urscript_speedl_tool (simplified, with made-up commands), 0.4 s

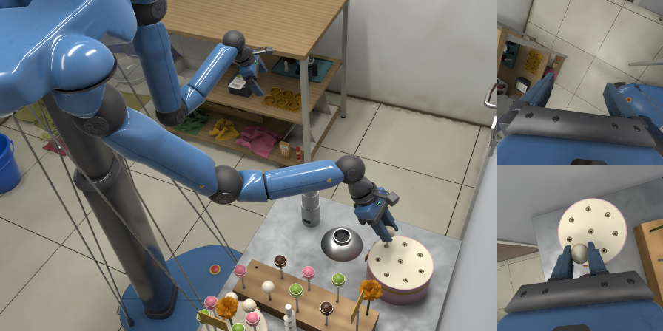R 248 1142 812, 45 84 -30, -55 0 -84, 29. L -82 1128 1507, 32 93 20, -17 27 -95, 94. Base. Camera 1290, -8 72 69, 99 11 0

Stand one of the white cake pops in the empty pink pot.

right: speedl(in_tool([-0.008, 0.000, 0.010, 0.00, 0.00, 0.00]), a=5)
right: rq_move(128)
left: speedl(in_tool([0.000, 0.000, 0.000, 0.00, 0.00, 0.00]), a=5)
left: rq_move(0)
set_base([0.000, 0.000, 0.000])
